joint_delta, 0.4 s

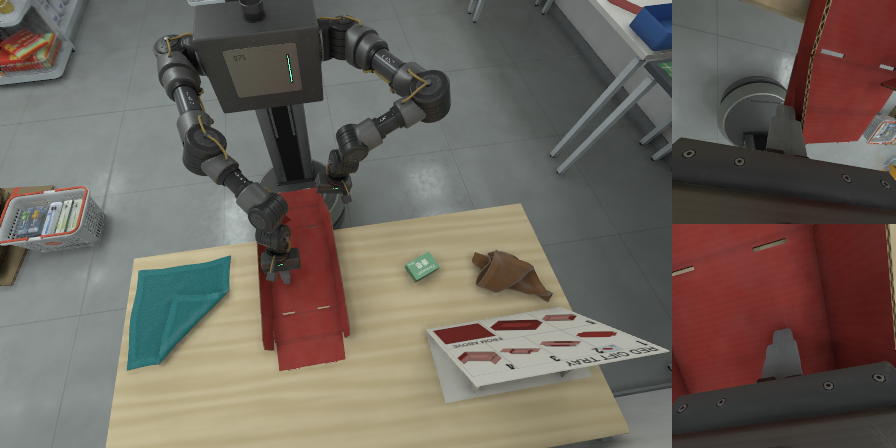R joints 89 -9 -118 41 -60 6 -33, 706 -31 17, 31 0 -95, 0 -100 0, 0. L joints 98 31 -114 118 -52 -1 -6, 452 132 45, 0 -30 -95, 0 -95 30, 0. Torso joints 682. Base. Camera 1033 98 995, -45 5 -89, 15 99 -2

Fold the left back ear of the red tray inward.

R492495494485504507494500 L504455518473492515527501 B500500500
